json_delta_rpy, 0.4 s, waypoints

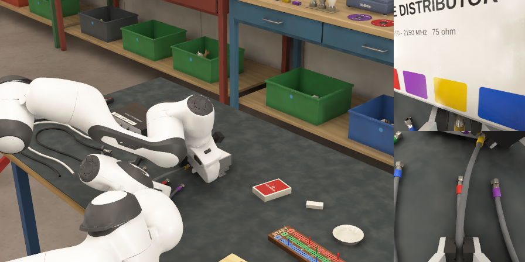R 654 126 36, 69 40 -60, 50 -86 0, 6. L 817 174 38, 12 46 -88, 18 -88 -44, 20. Camera 49 -1336 968, 42 80 -44, 88 -48 -3

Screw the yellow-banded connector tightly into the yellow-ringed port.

{"right": {"position": {"x": 1.2, "y": -0.3, "z": -0.2}, "rotation": {"roll": 0.1, "pitch": -0.2, "yaw": 0.0}, "grip": 0.04}, "left": {"position": {"x": -0.2, "y": 2.2, "z": -1.3}, "rotation": {"roll": -21.6, "pitch": -4.3, "yaw": 0.8}}}
